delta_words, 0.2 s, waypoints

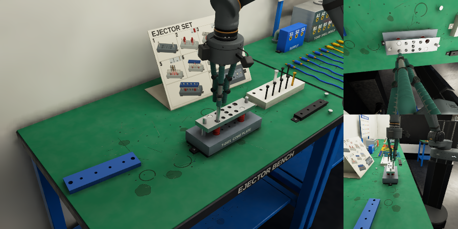R 145 550 894, 0 100 1, 20 -1 98, 15. Base. Camera 722, 0 56 83, 100 0 0

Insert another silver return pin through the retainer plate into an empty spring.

R down 5 close 7 B500500500
